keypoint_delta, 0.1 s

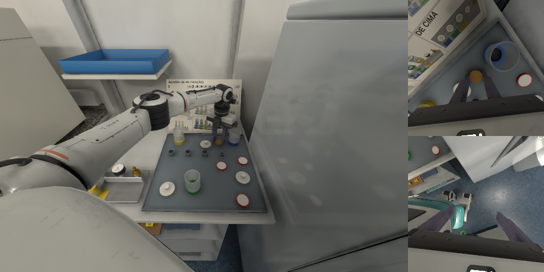R 255 192 -135, 0 100 0, 85 0 -52, 128. L 77 478 529, 0 100 0, 83 0 -56, 38. Base. Head 31 40. Camera 1371, 0 64 77, 100 0 0

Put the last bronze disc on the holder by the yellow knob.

R500500500 L488464495468500521532500479 B500500500
